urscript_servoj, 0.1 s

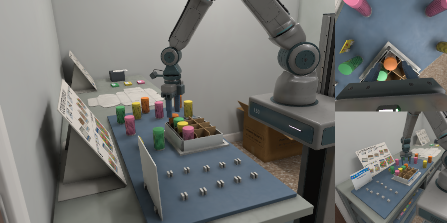R joints 22 33 -6 115 7 32 14, 467 -205 109, 0 0 -100, -72 -69 0, 62. Torso joints 613. Camera 827 777 467, -30 -90 -32, -94 34 -5
servoj([0.3781, 0.5800, -0.1092, 2.0126, 0.1170, 0.5503, 0.2384])
rq_move(110)
set_torso([0.613])

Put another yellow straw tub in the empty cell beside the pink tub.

servoj([0.4280, 0.5284, -0.1166, 2.0250, 0.1089, 0.5909, 0.1881])
